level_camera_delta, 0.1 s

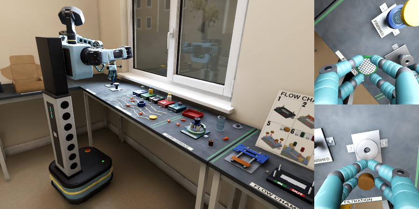R -400 399 1733, -1 100 0, 53 0 -85, 0, tips 19 -5 131, 19 8 130, -19 21 131, -19 -23 131. L -529 319 1779, 0 100 0, 99 0 11, 10, tips 19 13 130, 19 -13 130, -19 -12 130, -19 13 130. Base. Camera 505, 1 35 94, 100 -3 0

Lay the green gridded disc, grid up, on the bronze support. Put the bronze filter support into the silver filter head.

R504501502500500500500t500502499i500497498m500494498r500506499 L500500500500500500490t499494498i500509496m500509496r500491496 B500500500
